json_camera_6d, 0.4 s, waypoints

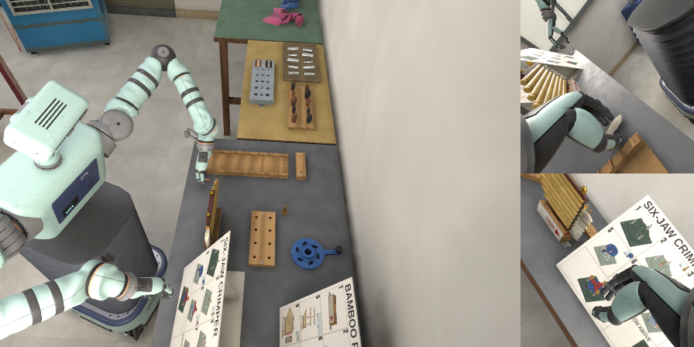R -276 324 928, -5 62 79, 98 -11 14, 21, tips 13 23 104, 17 57 106, 3 56 105. L -219 12 1313, -4 61 79, 8 -79 61, 25, tips 12 -21 104, 18 -59 105, 3 -58 105. Base. Camera 1063, 5 -62 -78
{"right": {"position": [-0.276, 0.324, 0.928], "rotation": [-0.170, -0.781, 0.601, 0.984, -0.107, 0.140], "gripper": 0.021, "thumb": [0.013, 0.023, 0.104], "index": [0.017, 0.057, 0.106], "middle": [0.003, 0.056, 0.105]}, "left": {"position": [-0.219, 0.012, 1.313], "rotation": [-0.996, -0.089, 0.017, 0.081, -0.789, 0.609], "gripper": 0.025, "thumb": [0.012, -0.021, 0.104], "index": [0.018, -0.059, 0.105], "middle": [0.003, -0.058, 0.105]}, "base": [0.000, 0.000, 0.000]}

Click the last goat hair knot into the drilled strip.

{"right": {"position": [-0.276, 0.324, 0.928], "rotation": [-0.170, -0.781, 0.601, 0.984, -0.106, 0.141], "gripper": 0.021, "thumb": [0.012, 0.022, 0.104], "index": [0.017, 0.056, 0.106], "middle": [0.003, 0.056, 0.105]}, "left": {"position": [-0.220, 0.016, 1.314], "rotation": [-0.996, -0.091, 0.017, 0.083, -0.786, 0.613], "gripper": 0.026, "thumb": [0.012, -0.021, 0.105], "index": [0.018, -0.059, 0.106], "middle": [0.003, -0.058, 0.105]}, "base": [0.000, 0.000, 0.000]}
